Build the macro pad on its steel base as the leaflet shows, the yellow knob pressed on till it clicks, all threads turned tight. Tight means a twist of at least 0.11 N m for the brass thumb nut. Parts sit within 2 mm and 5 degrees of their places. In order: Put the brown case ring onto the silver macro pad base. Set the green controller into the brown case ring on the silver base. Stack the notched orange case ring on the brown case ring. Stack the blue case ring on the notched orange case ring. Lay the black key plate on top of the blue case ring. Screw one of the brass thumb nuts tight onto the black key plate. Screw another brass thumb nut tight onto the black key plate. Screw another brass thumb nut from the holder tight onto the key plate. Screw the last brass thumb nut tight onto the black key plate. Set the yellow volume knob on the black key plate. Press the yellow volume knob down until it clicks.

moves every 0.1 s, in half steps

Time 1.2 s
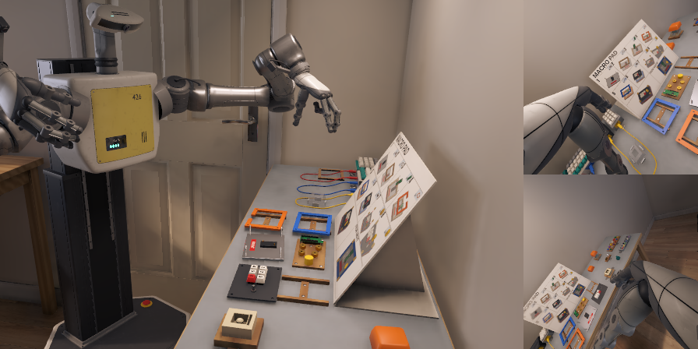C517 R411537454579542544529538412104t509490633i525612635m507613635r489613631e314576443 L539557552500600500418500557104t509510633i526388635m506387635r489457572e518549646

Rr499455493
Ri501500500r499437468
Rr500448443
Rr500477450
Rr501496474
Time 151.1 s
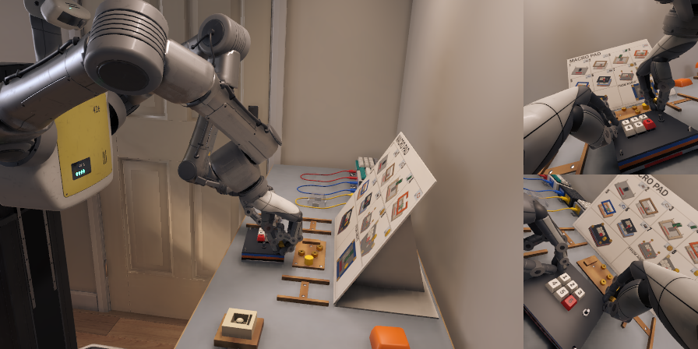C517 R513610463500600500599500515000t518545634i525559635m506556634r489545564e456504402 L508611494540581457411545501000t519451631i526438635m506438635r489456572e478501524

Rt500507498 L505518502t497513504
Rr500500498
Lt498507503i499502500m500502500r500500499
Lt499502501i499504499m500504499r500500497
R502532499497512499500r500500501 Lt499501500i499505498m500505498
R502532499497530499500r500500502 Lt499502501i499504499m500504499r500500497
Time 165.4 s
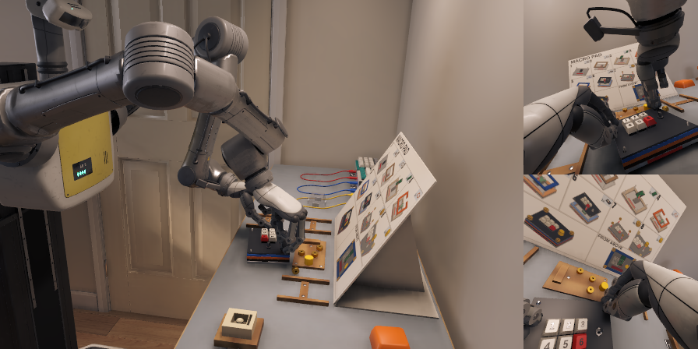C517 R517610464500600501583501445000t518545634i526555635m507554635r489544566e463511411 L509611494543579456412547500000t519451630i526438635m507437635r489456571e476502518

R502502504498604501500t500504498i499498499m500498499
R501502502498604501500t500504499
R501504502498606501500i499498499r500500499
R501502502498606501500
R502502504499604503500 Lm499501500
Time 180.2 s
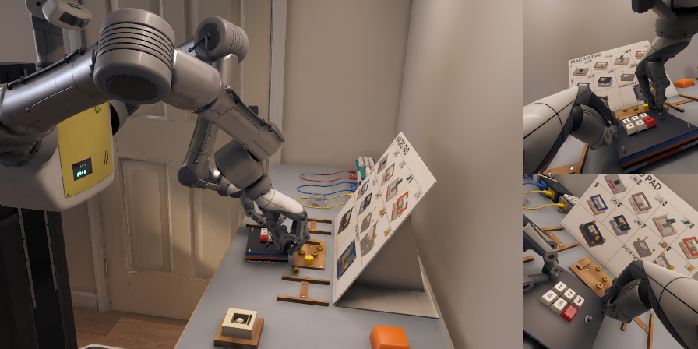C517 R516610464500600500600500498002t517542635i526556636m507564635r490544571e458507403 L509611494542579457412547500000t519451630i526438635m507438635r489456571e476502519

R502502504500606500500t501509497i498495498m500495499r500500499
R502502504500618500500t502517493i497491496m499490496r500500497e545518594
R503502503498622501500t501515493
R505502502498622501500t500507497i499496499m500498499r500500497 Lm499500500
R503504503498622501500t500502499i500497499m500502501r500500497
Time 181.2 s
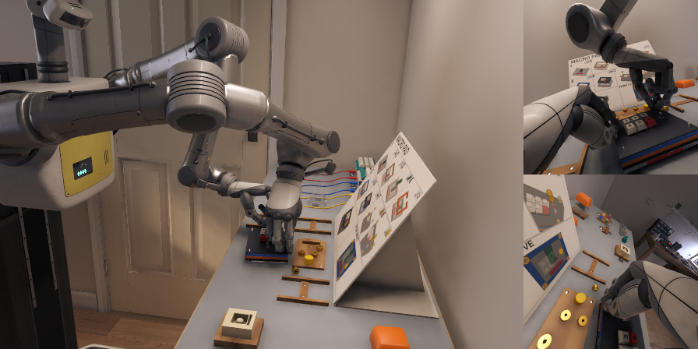C517 R517610465501600500455501411000t518547634i526555636m506558634r490545566e473526434 L509611494542579456412547500000t519451630i526438635m507438635r489456571e476502518

R500502500501618502500t500505498
R498502501501598502500t500502499i499498499m500501500r500500499 Lm500501500
R497502499500572500500t500501499i499498499
R499502498500542500500i499498499
R500502500501518502500
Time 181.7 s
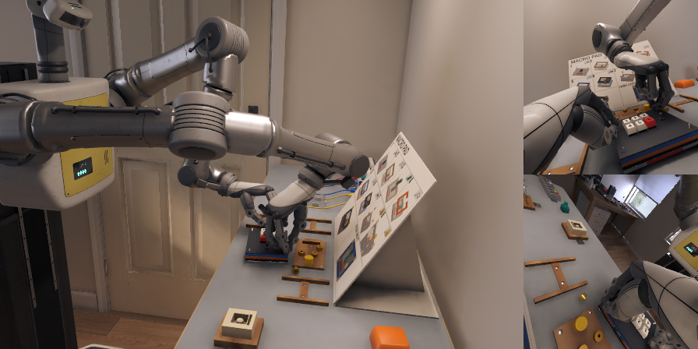C517 R517610464501600500407501464000t518546633i526555635m506559634r490545565e474537432 L509611494543579456412547500000t519451630i526438635m507438635r489456571e476502518

hold
R501500502
R501498502t500501500i499499500
R500486500t500497500i500502500m500502500r500500501
R498474501500496500500t498491501i502509501m501507501r500499504
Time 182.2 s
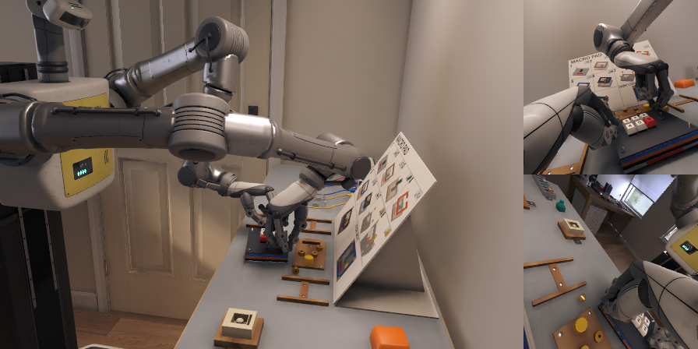C517 R517609464500600500406500466000t518545633i526556636m506559634r490545565e474537432 L509611494543579456412547500000t519451630i526438635m507438635r489456571e476502518

R498478501500486500500t498487500i501511500m501509501r500499506e498476505
R500490500500474500500t499496501i500505500m500500501 Lm501501500
R501498502500464500500t500497501i499503500m500500501
R500500500498462501500t499497500i499504500m500502500
R500500500498460501500t500497500i499504500
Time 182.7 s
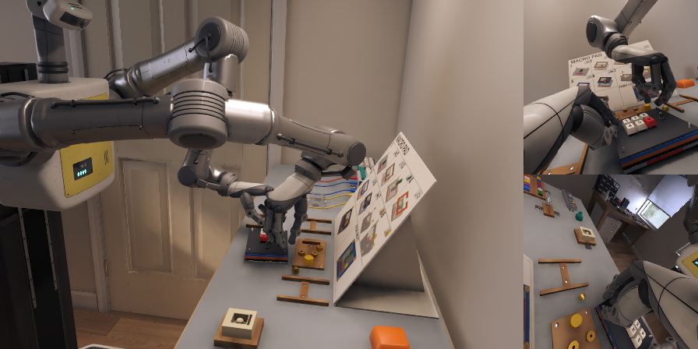C517 R517606464501600500416501445015t516535635i526566636m507565635r490544571e474532434 L509611494543579456412547500000t519451630i526438635m508438635r489456571e476502518

R500498500500460500500
R500500500500458500500
R500500500500458500500 Lm499501499
R501500502498460501500
R500500500498460501500
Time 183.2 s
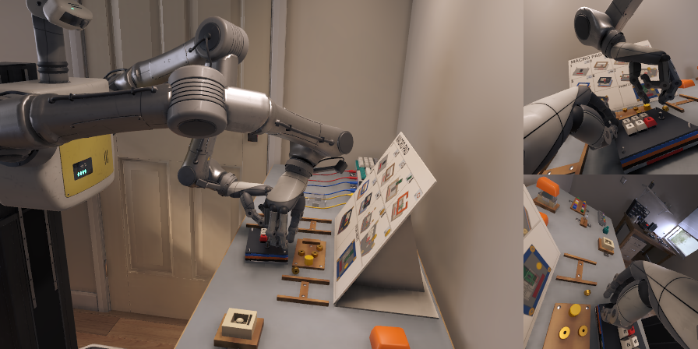C517 R517606464500600500441500419019t516533634i526568636m507568635r490544571e473526434 L509611494542579456412547500000t519451630i526438635m507438635r489456571e476502518

R500498500500460500500
R500498500500460500500
R500500500500460500500
R500500500500458500500 Lm500499501
R500498500500460500500
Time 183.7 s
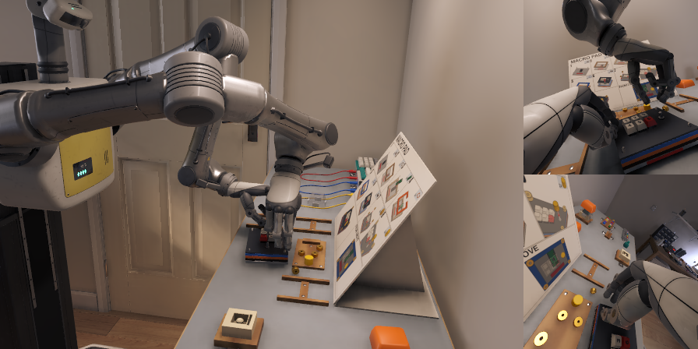C517 R517606464500600500474500403019t516533634i526568636m507568635r490544571e472521433 L509612494542579456412547500000t519451630i526438635m507438635r489456571e476502518

R501498502500460500500
R501500502500460500500
R500500500500460500500
R500500500500460500500
R500498500500460500500e491476489
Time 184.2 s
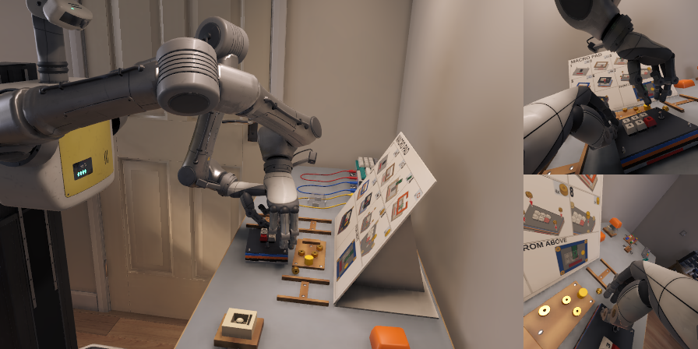C517 R517606464500600500510500401019t516533634i526568636m507568635r490544571e470516429 L509611494542579456412547500000t519451630i526438635m507438635r489456571e476502518

R500498500500460500500
R500498500500460500500
R500500500500460500500 Lm500499501
R501500502500460500500
R501500502500460500500
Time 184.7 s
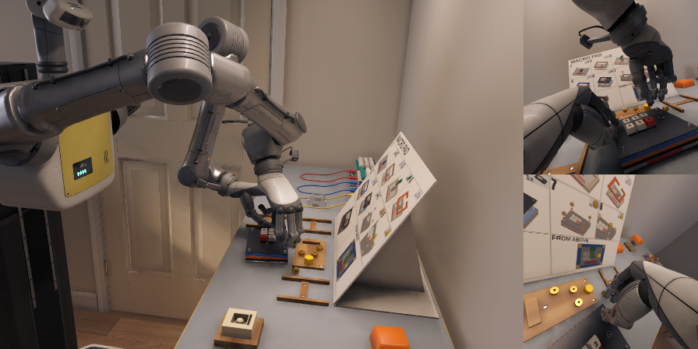C517 R517606464500600500544500410019t516533634i526568636m507568635r490544571e467510425 L509611494542579456412547500000t519451630i526438635m507438635r489456571e476502518

R500498500500458500500
R500498500500458500500
R500500500500460500500
R501500502500460500500
R500500500500460500500
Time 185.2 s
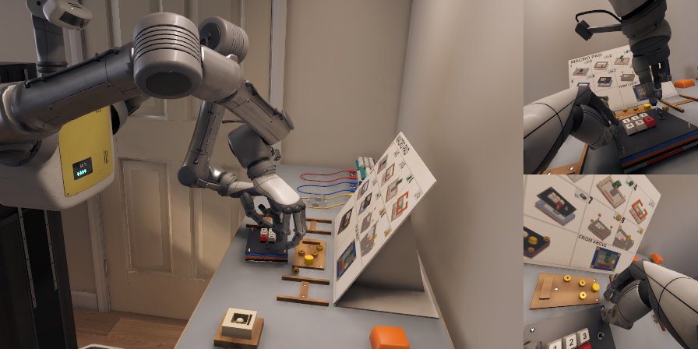C517 R517605464500600500574500432019t516533634i526568636m507568635r490544571e464507418 L509611494543579456412547500000t519451630i526438635m507438635r489456571e476502518

R500500500500460500500 Lm501498501
R500500500500460500500
R500500500500460500500
R500500500502460499500 Lm500499501
R500500500502460499500
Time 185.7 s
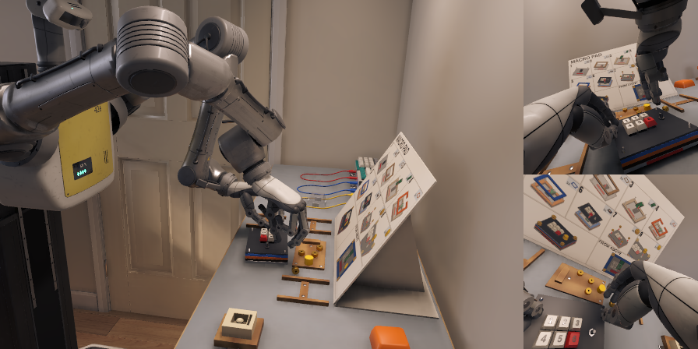C517 R516605464500600500593500462019t516533634i526568636m507568635r490544571e460506410 L509611494542579456412547500000t519451630i526438635m507437636r489456571e476502518

R500498500500458500500e483496468
R501498502500458500500
R501498502500460500500
R500500500501462502500 Lm499499500
R500500500500464500500
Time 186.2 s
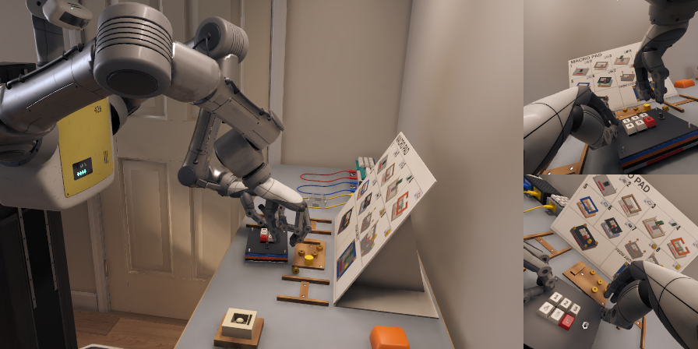C517 R516605464500600499600500498019t516533634i526568636m507568635r490544571e456506402 L509611494543579456412547500000t519451630i526438635m507437636r489456571e476502518

R502500499502470499500 Lm499500500
R500500500502478499500
Lm500501500
hold
Lm501501500
hold
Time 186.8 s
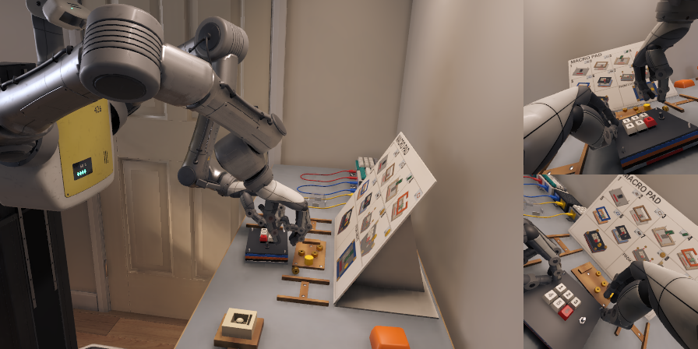C517 R516605464501600500599499514019t516533634i526568636m507568635r490544571e454506398 L509611494542579456412547500000t519451630i526438635m507437636r489456571e476502518

R501502502
R501512502499500503500 Lm500502499
R499522503
R499526503
R501522502
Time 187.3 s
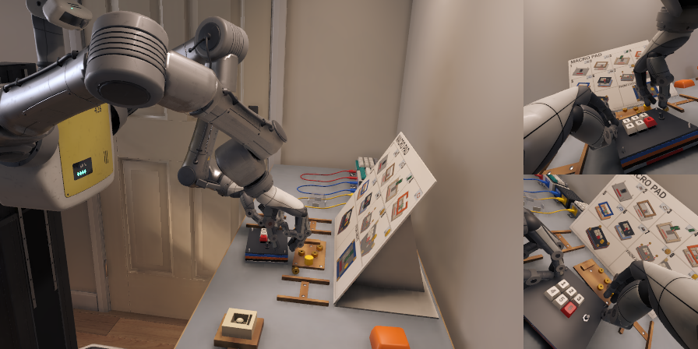C517 R516609464499600500599501514019t516533634i526568636m507568635r490544571e455508398 L509611494542579456412547500000t519451630i526438635m507438635r489456571e476502518

R503514501
hold
hold
hold
Lm500501500
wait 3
Rt501503500i500497500m500498500
Rt501506500i500494500m500495500
Ri500494500
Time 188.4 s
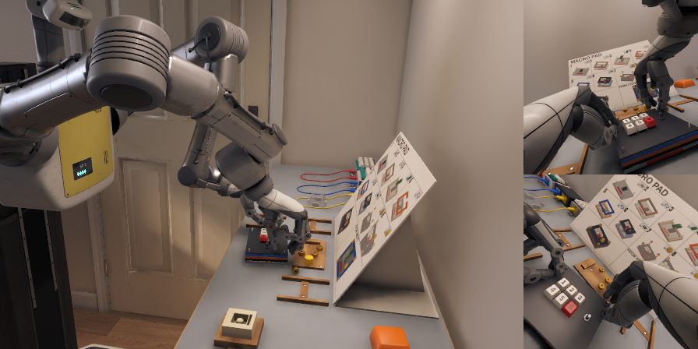C517 R516610464500600500599500514014t516536634i526566636m507566635r490544571e456510399 L509611494542579456412547500000t519451630i526438635m507438635r489456571e476502518

Rt501505500i500494500m500495500 Lm499501500
Rt501504500i500494500m500495500
Rt501504500i500493500m500495500
Rt501504500m500495500
Rt501504500m500495500
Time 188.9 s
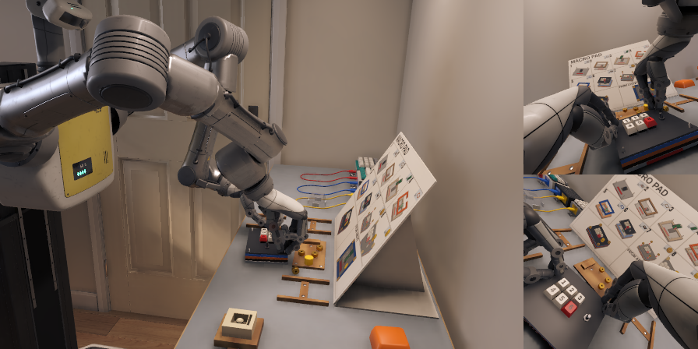C517 R516610464500600500599500514000t517543634i526556636m507558635r490544571e456510399 L509611494543579456412547500000t519451630i526438635m506438635r489456571e476502518

R501500502500506500500t501506498i499495498m499497499r500500499
R501500502500524500500t501512496i498492497m499495497r500500497e510496520
R499502503500548500500t501507497i499495498m500498498
R500502504498574501500t500506498r500500497 Lm501500501
R502502504498594501500t500506498m500499500e538504577
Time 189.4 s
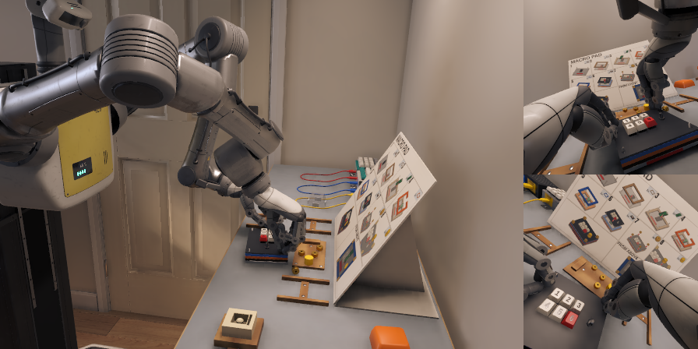C517 R516610464499600501599501483000t518545634i526554635m507554634r490544568e459509405 L509611494543579457412547500000t519451630i526438635m506438635r489456571e476502518

R502500506498602501500t500506498
R502500504498606501500t500506498
R502502504498604501500t500505499r500501499 Lm500499500
R501502502498606501500t500503499i499498499m500501500
R502500504498604501500t500503499i499497499r500501499
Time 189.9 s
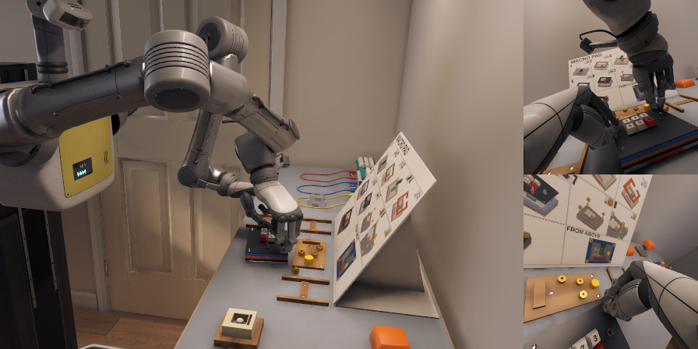C517 R516610464500600501547501412000t518545634i526554635m507555634r490545567e468514423 L509611494543579456412547500000t519451630i526438635m507438635r489456571e476502518

R503502503498604501500
R503502501500606500500i499498499m500499500r500500499
R503502501500604500500m500499500
R503502501500604500500t501508497i498496498m500497498 Lm500500501
R500502500501602502500t501511496i498494498m500496498
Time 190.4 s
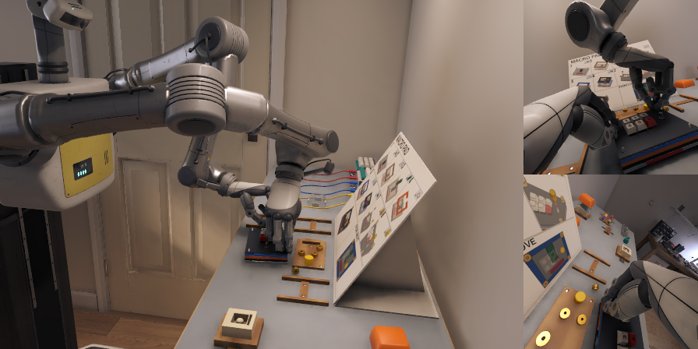C517 R517610465501600501459501409000t518545634i526555635m507555634r490545565e473527433 L509611494542579456412547500000t519451630i526438635m507438635r489456571e476502518

R500502500501604502500t501512496r500500499
R497502499501598502500t501512496i498494498
R499502498500580500500t501513495i498493497m499496498r499500499
R501502497500550500500t501512495
R502502499500500500500t500504498i499500499m500501499r500500501
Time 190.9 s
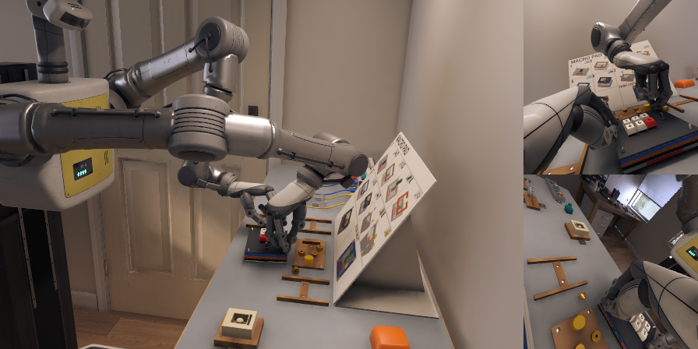C517 R517610465501600500408501461000t518548633i526554635m506554634r489545564e474538432 L509611494543579456412547500000t519451630i526438635m507438636r489456571e476502518

R500502500500454500500t498492500i501509501m501509501r500499505e500474515
R499502503500414500500t498487501i501509500m501513501r500499506
R499500503500392500500t498488501i500510500r500499505
R498500501500384500500i499509500m500506501
R499500498500382500500i499504500
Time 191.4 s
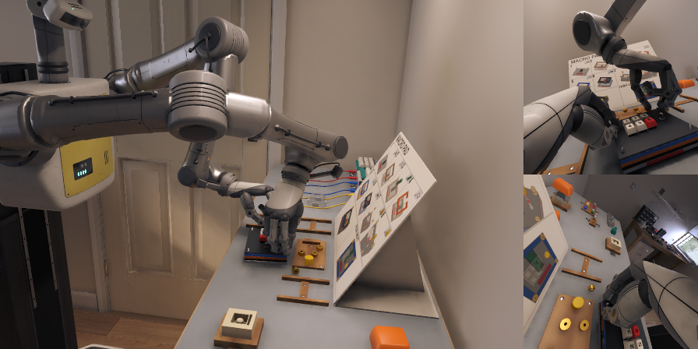C517 R517610465500600501456501410015t516535634i526566635m507566634r489543571e473527433 L509611494543579456412547500000t519451630i526438635m507438636r489456571e476502518

R499500498500382500500m499503501 Lm500499500
R498500501500382500500
R498500501500382500500t500499501m500500501
R499500498500382500500m500499500
R499500498500384500500t500498501
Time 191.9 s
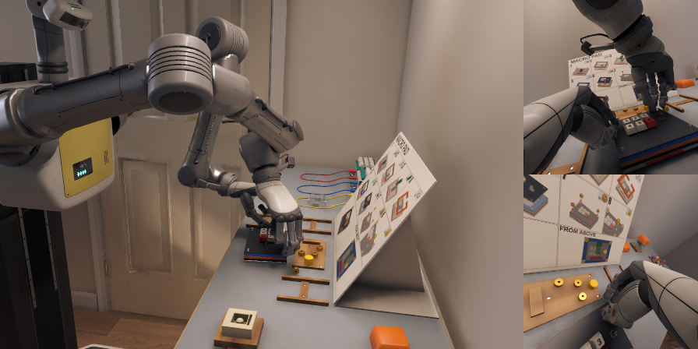C517 R516610464499600501556501417017t516535634i525567635m507568636r489543571e467514421 L509611494542579456412547500000t519451630i526438635m507437635r489456571e476502518

R499502498500384500500t500501500i500498500m500497499e463472420
R499502498500382500500t501505500i500496500m500494500
R501502497502390499500i500496500 Lm500501500
R500502496502410499500t501504500i500496500m500495500
R503502497502444499500t501504500i500496500m500494500e478502457
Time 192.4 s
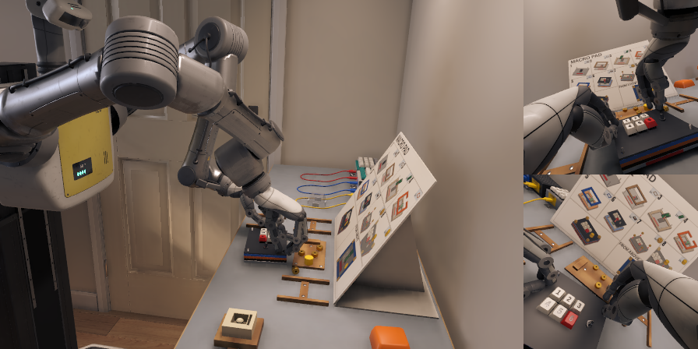C517 R516610464499600499600501500006t517540634i526563635m506561636r489543571e458510401 L509611494542579456412547500000t519451630i526438635m507437636r489456571e476502518

R502502499502496499500i500495500m500495500
R503502501503546501500t501503500i500495500m500495500
R503502503501586502500t500499500i500495500
R504502505500610500500t500504498i499498499m500498498e543510586
R504502505499620498500t501507498i499499499m500498498r500500498
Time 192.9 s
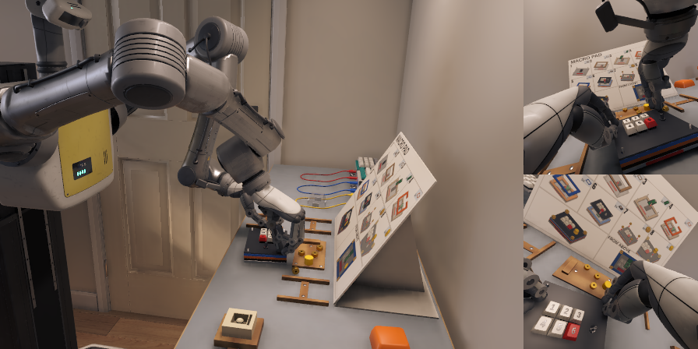C517 R516610464499600501592501461000t517542634i525556635m506555635r489543571e462510409 L509611494543579457412547500000t519451630i526438635m507437636r489456571e476502518

R502502506498622501500t501508498i499499499m500497499r500501497
R502502504498622501500t500507499 Lm500501499
R503502501498622501500t500505498r500500498
R503502503498622501500t500505498r500500499
R503502503498622501500t500505498i500497499r500500499e524558555
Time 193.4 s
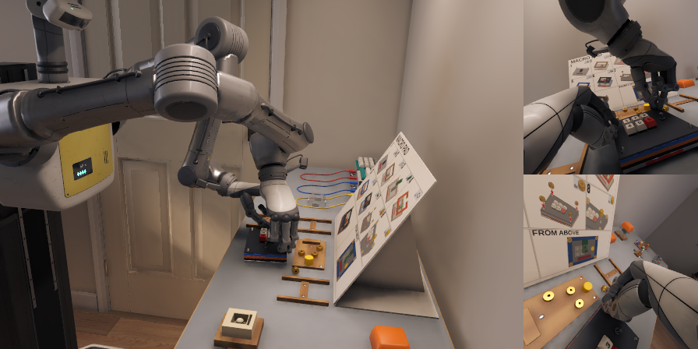C517 R516610464500600501512501401000t518546633i525557635m506552634r489544568e471520428 L509612494542579456412547500000t519451630i526438635m507438635r489456571e476502518

R503504503500622500500t500505499
R503502501500622500500t500506499r500500499
R502502499500622500500t500507498i499496499m500499499
R500502500501614502500t500508497i499495499m500498499r500501498
R500502500501594502500t501509496i498494498m500497498
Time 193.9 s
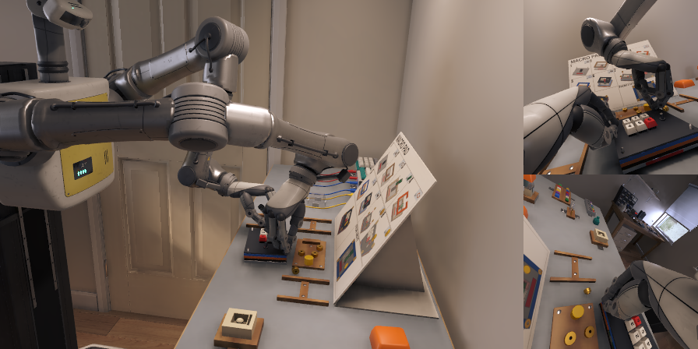C517 R517610465501600501421501439000t518547634i526557635m507552634r489544566e474535433 L509612494542579456412547500000t519451630i526438635m507438635r489456571e476502518

R500502500501566502500t501510496
R500502500500536500500t501511496i498494497m500496498r500500499
Rt501511496r500500498
Rt500503499i500498499m500501500r500501497
Rt500500499i500499500m499502501
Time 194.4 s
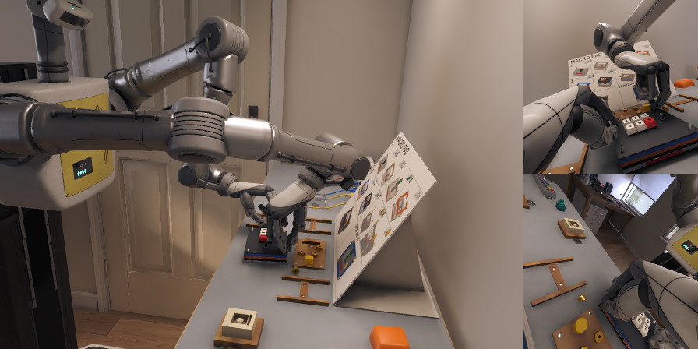C517 R517610464501600500406501466000t518547633i525557635m507552634r489545563e474539431 L509612494542579456412547500000t519451630i526438635m507438635r489456571e476502518

R501496502i500499500m499502501r500500499
R501482502t499496500i500503500m500506501r500499503
R500468500t498489501i501510501m500513502r500499506
R500464500t498487501i501511500m500514501r500499506e497468503
R500470500i500509500m500511500r500499506e499470509
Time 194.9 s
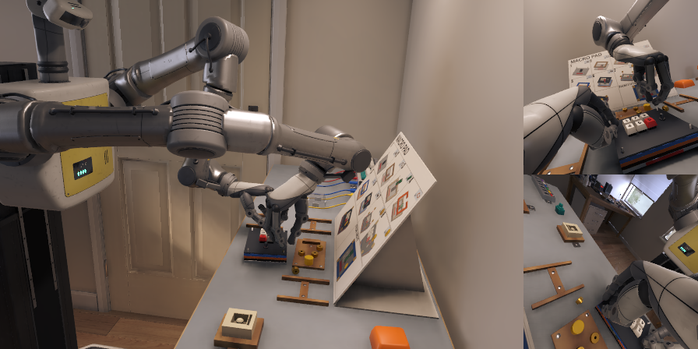C517 R517605464501600501406501466012t516537634i526565636m506564636r489545567e474535431 L509612494542579456412547500000t519451630i526438635m507438635r489456571e476502518

R501482502m500505500r500499504e499482509
Ri499501500e500496506
hold
hold
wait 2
Rt499498501i500504501m500498499
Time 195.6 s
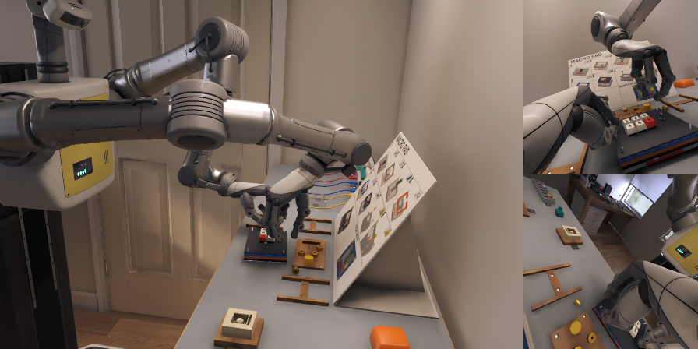C517 R517603465501600500406501466021t516532634i525569635m506569636r489544571e474532431 L509612494542579456412547500000t519451630i526438635m507438635r489456571e476502518

Rt498487503i499516503m499488489
Rt495473502i497531502m499480471
Rt494465499i494533499m500482456
Rt496471496i495526496m501492464
Ri494513496m501500478
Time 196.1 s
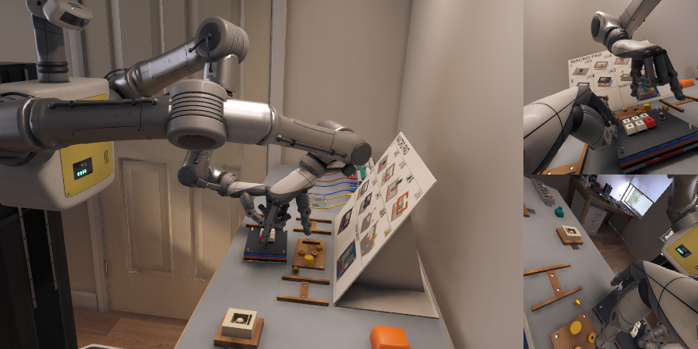C517 R517603465501600500406501466069t509493634i520610635m506547588r489544571e474532431 L509612494542579456412547500000t519451630i526438635m507438635r489456571e476502518

Rm501500490
hold
Rt500502501i499501500
R501500497501494502500t501506501i500498500m500500499
R500500496503486501500t502509501i500494500
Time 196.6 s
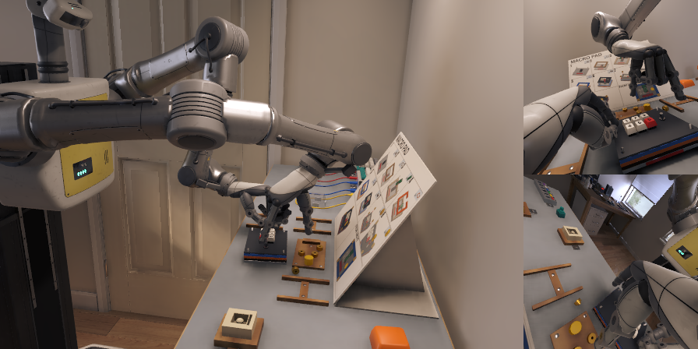C517 R517603464500600501407501463066t509495634i516607636m507547580r489544571e474532432 L509612494542579456412547500000t519451630i526438635m507438635r489456571e476502518

R502500495504476500500t502510500i500491500
R503500492506468500500t502510500i500490500
R504500490506462500500t502510500i500490500
R503500490508460499500t502510500i500490500
R503500490508460499500t502510500i500490500
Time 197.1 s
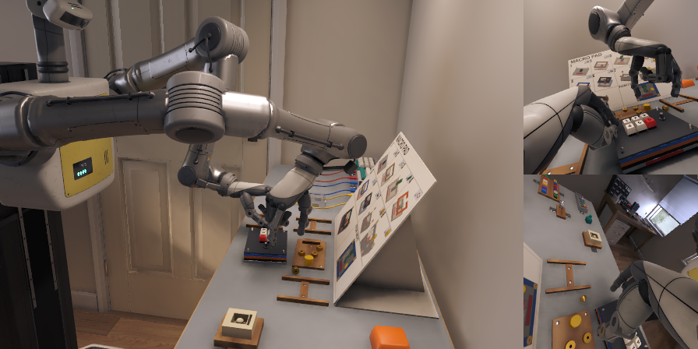C517 R518603462500600507422504437042t512511634i516591636m507547580r489544571e473529430 L509612494542579456412547500000t519451630i526438635m507438635r489456571e476502518

R503500490508462499500t502510500i500490500
R504500490507462497500t502510500i500489500
R504500490507462497500t501508500i500489500
R504502490507460497500t501507500i500489500
R504502490509462496500t501507500i500495500
